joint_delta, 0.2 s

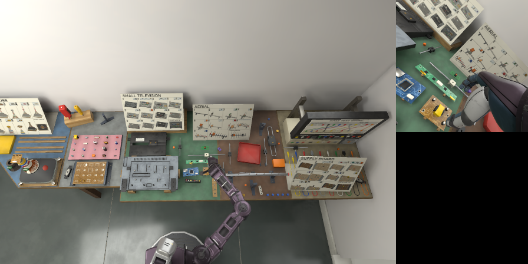R joints 77 50 -89 84 58 -51 43, 608 -242 897, -1 0 -100, 100 4 -1, 61, tips 13 2 105, 20 74 105, 5 77 105, -8 33 55, -18 33 50. Torso joints 666. Base. Camera 94 -134 2472, 43 -2 -90, -2 -100 1

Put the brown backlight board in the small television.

R465488497475474535509488t500506500i500495500m500492500r500500500l500500501 B500500500
